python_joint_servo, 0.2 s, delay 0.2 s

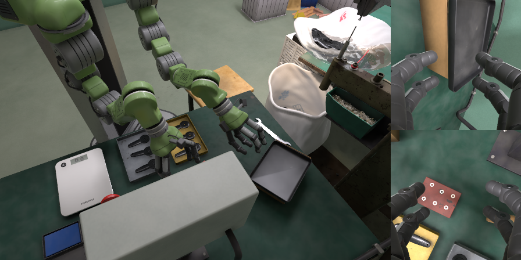R joints 24 -32 87 83 56 -138 139, 477 -359 134, 48 -15 -86, -31 -95 0, 74, tips 18 -45 147, 18 45 147, -18 45 147, -18 -45 147. L joints -41 26 36 58 135 89 -5, 655 -203 124, 73 -22 -65, 62 -19 76, 46, tips 18 31 147, 18 -31 147, -18 -31 147, -18 31 146. Torso joints 391. Camera 647 -674 795, -23 56 -80, 94 35 -2
right.servo_j([0.419, -0.555, 1.524, 1.442, 0.975, -2.410, 2.418])
right.gripper.move(0.074)
right.move_thumb(0.018, -0.045, 0.147)
right.move_index(0.018, 0.045, 0.147)
right.move_middle(-0.018, 0.045, 0.147)
right.move_ring(-0.018, -0.045, 0.147)
left.servo_j([-0.722, 0.458, 0.635, 1.019, 2.351, 1.552, -0.080])
left.gripper.move(0.046)
left.move_thumb(0.018, 0.031, 0.147)
left.move_index(0.018, -0.031, 0.147)
left.move_middle(-0.018, -0.031, 0.147)
left.move_ring(-0.018, 0.031, 0.146)
torso.move(0.391)

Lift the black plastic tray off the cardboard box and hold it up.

right.servo_j([0.419, -0.554, 1.521, 1.442, 0.974, -2.408, 2.416])
right.move_index(0.018, 0.046, 0.147)
right.move_middle(-0.018, 0.046, 0.147)
right.move_ring(-0.018, -0.046, 0.147)
left.servo_j([-0.709, 0.496, 0.568, 0.975, 2.388, 1.460, -0.032])
left.gripper.move(0.032)
left.move_thumb(0.018, 0.022, 0.147)
left.move_index(0.018, -0.022, 0.147)
left.move_middle(-0.018, -0.022, 0.147)
left.move_ring(-0.018, 0.022, 0.146)
